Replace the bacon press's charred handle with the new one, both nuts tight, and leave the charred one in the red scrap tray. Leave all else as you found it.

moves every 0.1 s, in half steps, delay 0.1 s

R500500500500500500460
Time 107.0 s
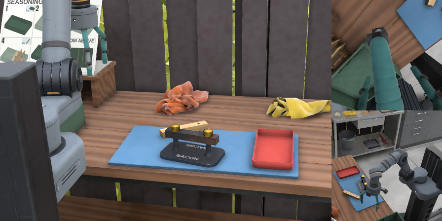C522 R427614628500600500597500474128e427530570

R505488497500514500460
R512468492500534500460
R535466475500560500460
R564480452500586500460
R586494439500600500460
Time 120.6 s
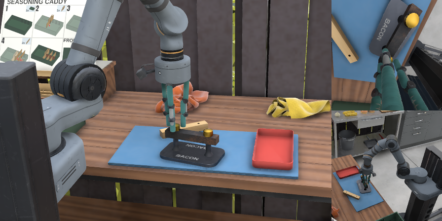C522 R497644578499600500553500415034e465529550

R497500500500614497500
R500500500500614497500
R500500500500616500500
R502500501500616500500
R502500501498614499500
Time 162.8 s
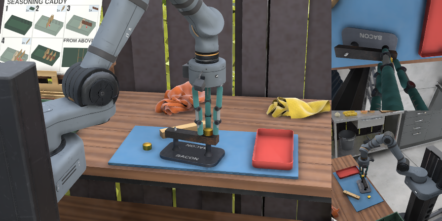C522 R520644567500600500598500522034e482533540

R500500500500612500500
R501500498498612499500
R500500500498612499500
R499500502498610499500
R500500500500610500500
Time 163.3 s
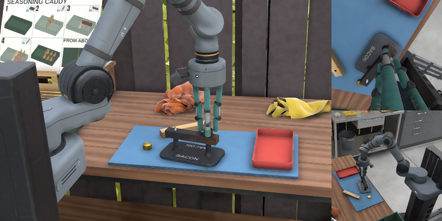C522 R520644567500600500567500426034e481533543

R500500500501610498500
R500500500500612497500
R499498502498612499500
R500498500500612500500
R501500498500610500500
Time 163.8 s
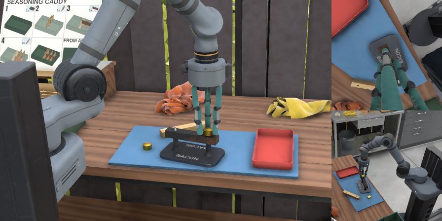C522 R520644567500600500468500405034e479534545

R500502500498610499500
R499500502498610499500
R500500500498612499500
R501500498500612500500
R500500500500612500500
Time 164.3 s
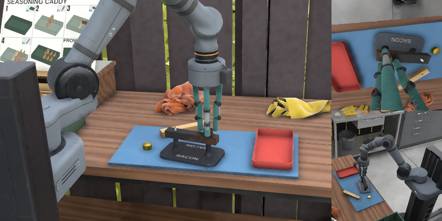C522 R520644566500600500402500481034e477535547

R500500500498612499500
R499500502498596499489
R499500502500518500500
R500500500500434500500
R500500500500394500500
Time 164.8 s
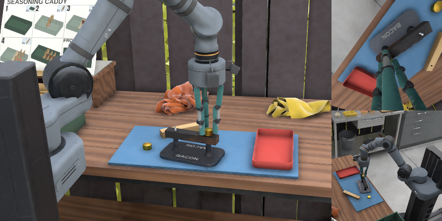C522 R520644566500600500402500519026e476536547

R499500502500386500500
R499498502500386500500
R499498502500386500496
R499498502500388500500
R499498502502388501500
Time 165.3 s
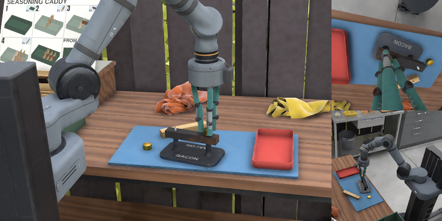C522 R520644566500600500436500423026e477534546

R500498500502388501500
R499498502500388503500
R499498502499388502500
R499498502502388501500
R500498500502388501500
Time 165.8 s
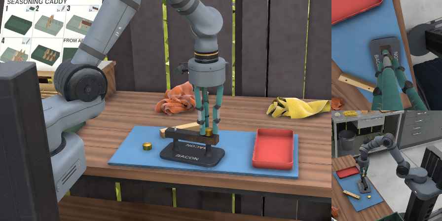C522 R520644567500600500536500407026e479533544

R500498500500388500500
R500498500499388502500
R500498500499388502500
R500496500500388500500
R500496500500388500500
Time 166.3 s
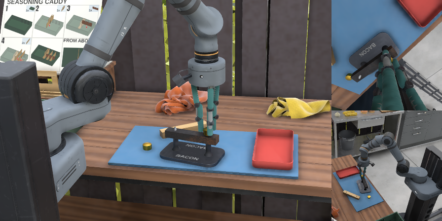C522 R520644567500600500599500486026e481532541

R500496500499388502500
R500496500499390502500
R500498500500388500500
R500500500502388501500
R500500500502390501500
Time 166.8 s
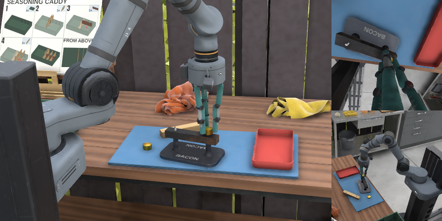C522 R520643567500600500561500579026e483532539

R500500500500396500500
R500500500500436500500
R500500500500478500500
hold
R500500500500500500500
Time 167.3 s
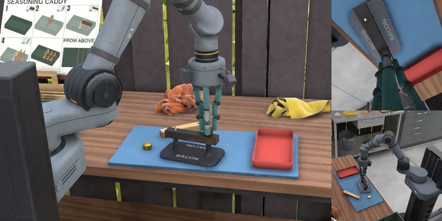C522 R520643567500600500515500599026e483533538

hold
R500496500
R501484498
R507472495500502500500
R531472482500506500500
R557482467499508502500
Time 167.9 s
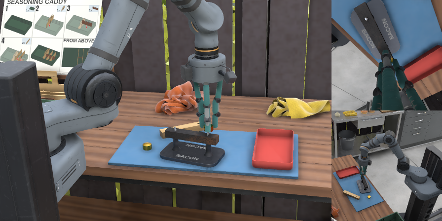C522 R521639566500600500516500599026e483532535

R572510459499510502500
R575540459500512500500
R553574472501512498500
R530592483501512498500
R512588495500510497500
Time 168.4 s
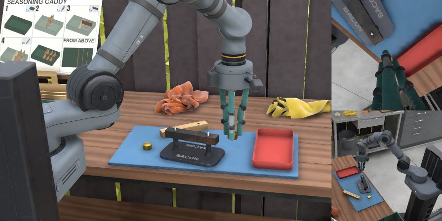C522 R538649557499600500526501596026e498542534

R504568498500508497500
R500546500
R499528502501502498515
R499512502
hold
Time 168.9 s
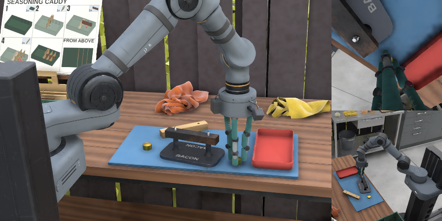C522 R539664556500600500531500595029e503547536

hold
hold
hold
R500478500
R500450500500502500500
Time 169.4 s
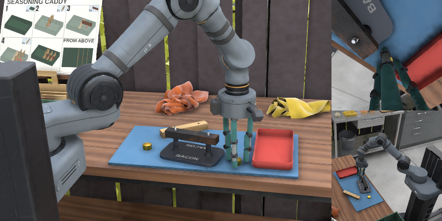C522 R539662556500600500531500595041e502546536

R498422499500504500500
R494406500500506500523
R480402512500508500500
R458416527499508502500
R431452544499508502500
